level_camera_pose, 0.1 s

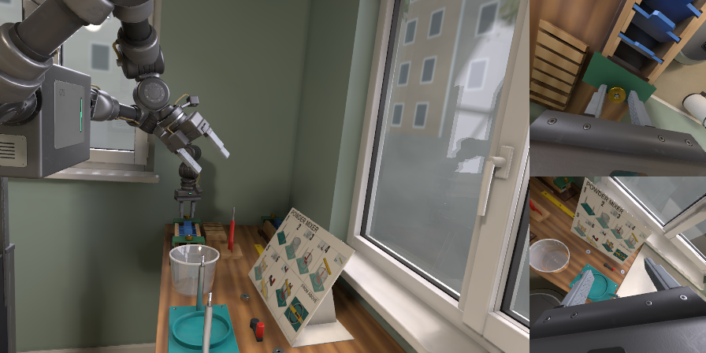R -127 117 868, 65 70 28, 74 -50 -46, 90. L -314 468 1542, 0 100 0, -85 0 -52, 39. Base. Camera 580, 2 16 99, 100 -10 0
R468529467565570528574450454090 L421617635500600500415500448039 B500500500

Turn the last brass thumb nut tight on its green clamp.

L421617635500600500424500435039
